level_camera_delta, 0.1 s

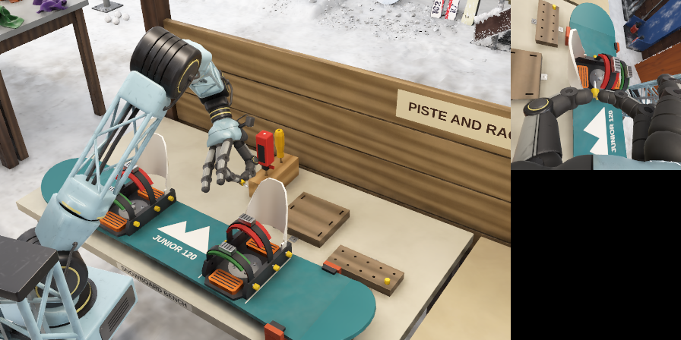R -99 994 1353, 26 69 -68, -63 -40 -66, 7, tips 0 -17 158, 30 110 169, 0 13 160, -30 109 169. Base. Camera 1239, -4 58 81, 100 6 0

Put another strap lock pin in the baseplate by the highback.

R470559502493492492493t500503498i500500500m500496498r500500500 B500500500
